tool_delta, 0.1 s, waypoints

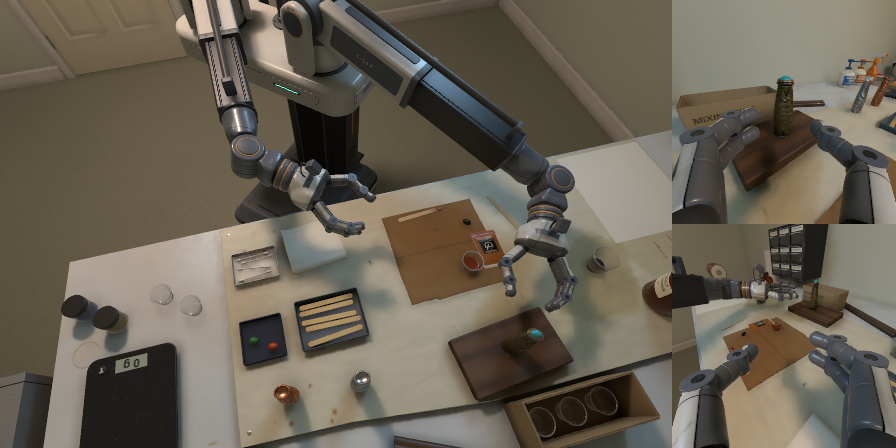R 35 592 364, 90 27 -35, -36 -1 -93, 56, tips 0 -37 146, 12 36 146, -12 36 147. L 340 634 207, -35 10 -93, -94 0 35, 55, tips 0 37 145, 12 -35 147, -12 -35 147. Camera 728, -2 87 50, 100 3 0

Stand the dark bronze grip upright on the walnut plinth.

R500500500500500500501t500500500i500500500m500501500 L525500469500501500499t500500500i500500500m500500500
